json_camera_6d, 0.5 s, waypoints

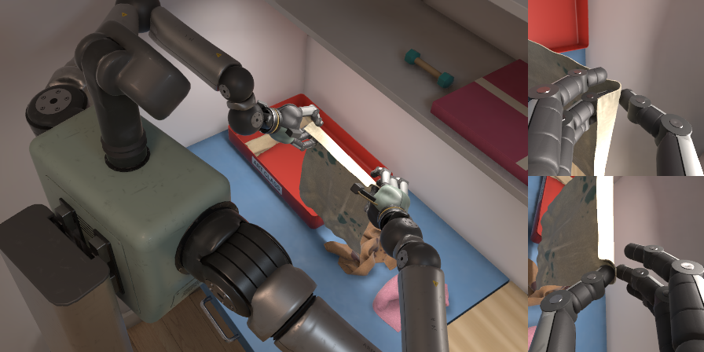R 253 24 1338, -1 -39 92, 52 -78 -33, 0, tips 0 -11 145, 23 18 147, 0 6 147, -23 18 147. L 124 -120 1471, 70 2 71, 44 -80 -41, 0, tips 0 11 145, 23 -18 146, 0 -6 144, -23 -18 146. Base. Camera 1349, 1 -69 -73
{"right": {"position": [0.253, 0.024, 1.338], "rotation": [-0.852, -0.478, -0.213, 0.523, -0.785, -0.332], "gripper": 0.000, "thumb": [0.000, -0.011, 0.145], "index": [0.023, 0.018, 0.147], "middle": [0.000, 0.006, 0.147], "ring": [-0.023, 0.018, 0.147]}, "left": {"position": [0.124, -0.120, 1.471], "rotation": [-0.560, -0.601, 0.570, 0.443, -0.799, -0.407], "gripper": 0.000, "thumb": [0.000, 0.011, 0.145], "index": [0.023, -0.018, 0.146], "middle": [0.000, -0.006, 0.144], "ring": [-0.023, -0.018, 0.146]}, "base": [0.000, 0.000, 0.000]}

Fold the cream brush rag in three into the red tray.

{"right": {"position": [0.253, 0.025, 1.338], "rotation": [-0.853, -0.477, -0.212, 0.522, -0.786, -0.332], "gripper": 0.000, "thumb": [0.000, -0.008, 0.145], "index": [0.023, 0.017, 0.147], "middle": [0.000, 0.001, 0.144], "ring": [-0.023, 0.018, 0.147]}, "left": {"position": [0.124, -0.121, 1.472], "rotation": [-0.564, -0.600, 0.566, 0.443, -0.799, -0.406], "gripper": 0.000, "thumb": [0.000, 0.008, 0.144], "index": [0.023, -0.018, 0.146], "middle": [0.000, 0.001, 0.141], "ring": [-0.023, -0.018, 0.146]}, "base": [0.000, 0.000, 0.000]}
